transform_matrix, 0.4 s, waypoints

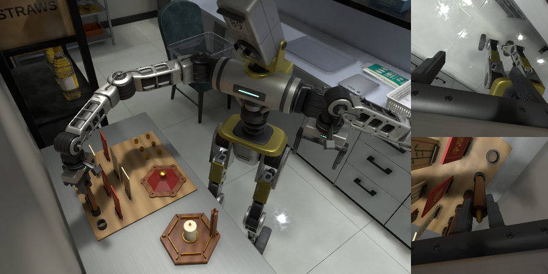R 564 -380 170, 0 0 -100, 95 30 0, 23. L 220 271 354, 0 0 -100, 0 -100 0, 110. Base. Camera 925 259 1010, -65 -33 -69, -48 88 3
right matrix: -0.297 0.955 0.000 0.564 0.955 0.297 0.001 -0.380 0.001 0.000 -1.000 0.170; gripper: 0.023
left matrix: 1.000 0.001 0.000 0.220 0.001 -1.000 0.000 0.271 0.000 0.000 -1.000 0.354; gripper: 0.110
base: 0.000 0.000 0.000

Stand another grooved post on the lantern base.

right matrix: -0.374 0.928 0.001 0.571 0.928 0.374 0.001 -0.321 0.001 0.002 -1.000 0.212; gripper: 0.000
